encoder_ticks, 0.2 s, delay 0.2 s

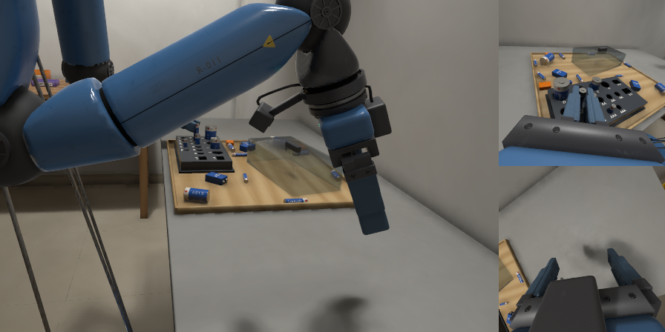R joints 1 -5 125 0 -96 18, 472 -221 938, 42 -1 -91, -29 -95 -12, 94. L joints 80 6 72 70 -105 72, 334 481 857, 83 -48 -27, -50 -86 0, 13. Torso joints 713. Base. Camera 224 -621 1121, 23 92 -32, 97 -22 7
2055,1993,3472,2045,957,2247,94,2954,2120,2863,2841,852,2871,13,713,0,0,2048

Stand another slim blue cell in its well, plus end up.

2055,1993,3472,2045,957,2247,94,2954,2127,2832,2834,861,2848,0,713,0,0,2048
